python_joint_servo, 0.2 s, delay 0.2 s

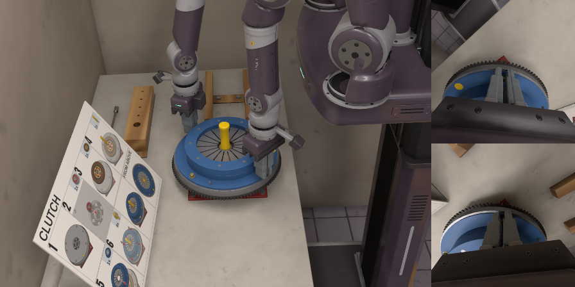R joints -18 49 36 81 -1 14 -137, 421 -70 89, -1 -1 -100, -40 -92 1, 9. L joints -24 6 94 83 -13 -2 -10, 238 107 88, 0 -1 -100, 73 68 -1, 9. Torso joints 861. Base. Camera 298 1097 1023, 4 -76 -65, -100 0 -6
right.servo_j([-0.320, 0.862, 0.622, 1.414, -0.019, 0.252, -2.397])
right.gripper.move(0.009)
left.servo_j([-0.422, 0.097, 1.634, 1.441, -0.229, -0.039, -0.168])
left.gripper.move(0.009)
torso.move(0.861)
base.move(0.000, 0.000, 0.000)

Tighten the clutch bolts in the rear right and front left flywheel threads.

right.servo_j([-0.309, 0.846, 0.638, 1.434, 0.005, 0.229, -1.630])
right.gripper.move(0.000)
left.servo_j([-0.405, 0.058, 1.680, 1.399, -0.462, -0.005, -0.427])
left.gripper.move(0.000)
